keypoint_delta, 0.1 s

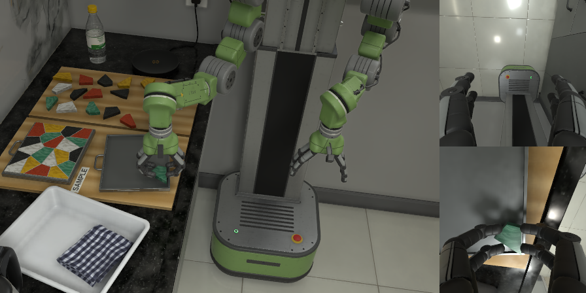R -100 944 949, 0 100 0, 100 0 8, 26, tips 19 -23 130, 18 19 131, -18 20 130, -18 -21 131. L 353 952 995, 0 100 0, -99 0 10, 126, tips 18 74 147, 18 -74 147, -18 -74 147, -18 74 147. Base. Camera 978, 4 66 75, 100 -7 0

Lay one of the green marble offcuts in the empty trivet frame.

R502507500515500501485500499t500503499i500495498m500496498r500506497 L500500500500500500500500500 B500500500
